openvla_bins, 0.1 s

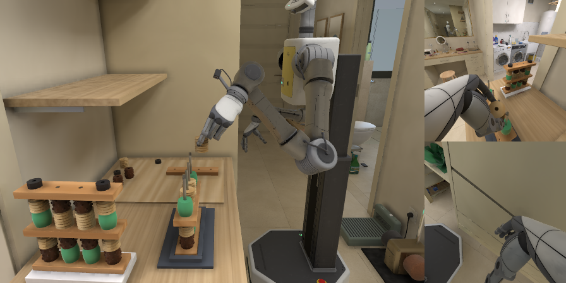R 255 27 1696, 39 88 29, -92 37 12, 104, tips 9 -10 133, 25 112 135, 7 113 135, -11 113 131. L -29 -8 826, -52 77 37, 17 -33 93, 19, tips 15 -27 134, 16 -76 135, 7 -48 68, -11 -46 60. Base. Camera 1400, -1 -95 -31

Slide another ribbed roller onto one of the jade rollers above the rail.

128 128 128 128 128 128 255 128 128 128 128 128 128 128 128 128 128 128 128 124 128 128 128 128 128 10 128 128 128 128 128 128 128 128 128 128 128 128 128 128 128
